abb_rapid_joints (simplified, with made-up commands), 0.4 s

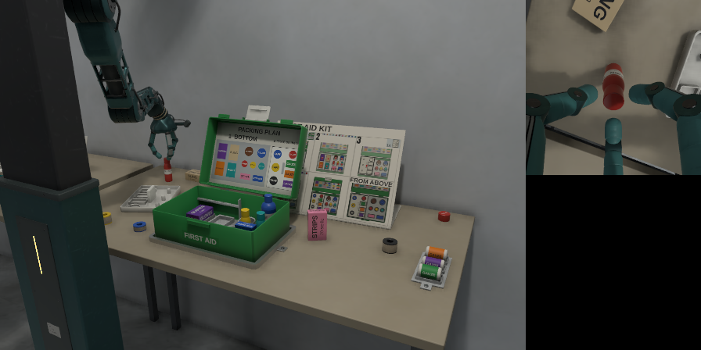R joints -30 25 69 -22 -60 -145, 534 220 908, 0 0 -100, -100 0 0, 36, tips 0 -27 152, 23 13 152, -22 13 152. Torso joints 812. Base. Camera -720 -926 1391, 82 47 -33, 49 -87 -3
MoveAbsJ [-29.9,25.4,69.1,-21.6,-60.3,-145.1], v10, fine, tool0;
g_MoveTo 36.2;
Set_thumb [0.0,-26.7,152.3];
Set_index [23.1,13.3,152.3];
Set_middle [-22.4,12.9,152.2];
Set_torso [811.7];
Set_base [0.0,0.0,0.0];

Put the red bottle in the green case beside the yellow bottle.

MoveAbsJ [-29.9,25.8,64.6,-22.6,-56.4,-143.3], v50, fine, tool0;
g_MoveTo 36.7;
Set_thumb [0.0,-27.1,152.2];
Set_index [23.3,13.7,152.4];
Set_middle [-22.7,13.0,152.3];
